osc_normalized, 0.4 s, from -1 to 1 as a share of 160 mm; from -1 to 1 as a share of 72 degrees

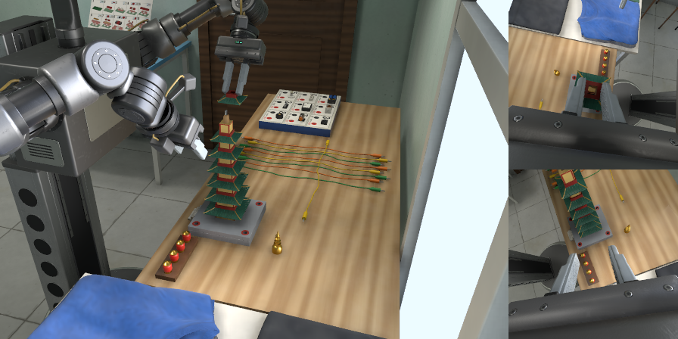R 445 -197 331, 10 62 -78, 99 -15 0, 46. L 459 27 383, -1 -62 -79, -100 1 0, 24. Base. Camera 803 -933 762, -25 82 -51, 96 29 1

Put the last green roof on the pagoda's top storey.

[0.000, 0.000, 0.000, 0.000, 0.000, 0.000, 0.17, -0.052, -0.094, -0.013, -0.004, 0.004, 0.022, 0.99, 0.000, 0.000, 0.000]
